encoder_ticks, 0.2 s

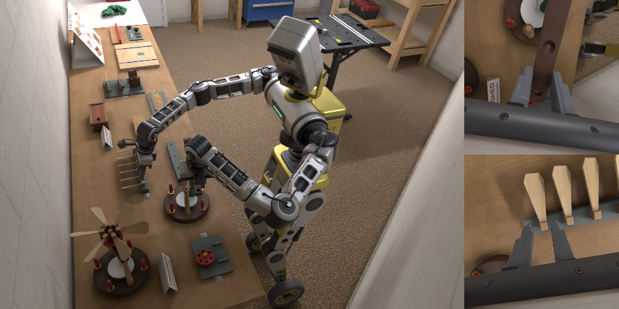R joints 80 11 -85 50 -108 75 39, 627 -90 97, 24 1 -97, 2 -100 0, 26. L joints 81 42 -62 96 95 -103 137, 457 166 247, -3 -24 -97, -99 12 1, 25. Torso joints 467. Base. Camera 636 944 1101, -26 -70 -67, -95 31 5
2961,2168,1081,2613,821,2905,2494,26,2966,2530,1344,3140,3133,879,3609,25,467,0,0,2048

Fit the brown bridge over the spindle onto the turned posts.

2961,2168,1081,2614,822,2906,2493,26,2988,2444,1314,3098,3119,899,3641,0,466,0,0,2048
